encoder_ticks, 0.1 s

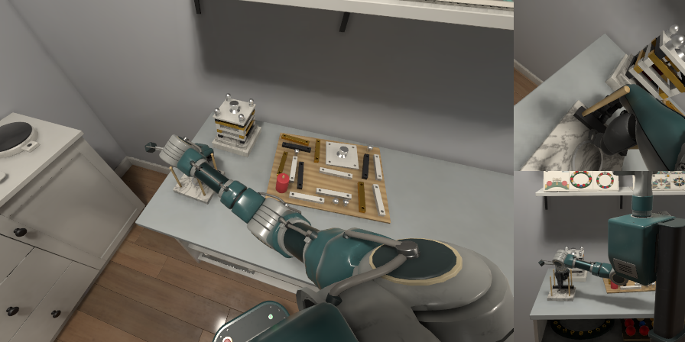R joints 36 0 -30 68 -15 -85 65, 649 -61 37, -2 2 -100, 78 -62 -3, 18, tips 15 30 123, 21 64 127, 4 62 126, -10 40 66, -21 39 60. Torso joints 760. Base. Head -26 54. Camera 120 -34 672, 53 -26 -81, -44 -90 0
2461,2046,1710,2827,1875,1079,2789,18,15,30,123,21,64,127,4,62,126,-10,40,66,-21,39,60,760,0,0,2048,1749,2658

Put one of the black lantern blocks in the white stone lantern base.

2468,2055,1700,2843,1889,1060,2789,29,15,24,124,22,70,126,5,68,125,-10,40,66,-21,39,60,760,0,0,2048,1749,2658
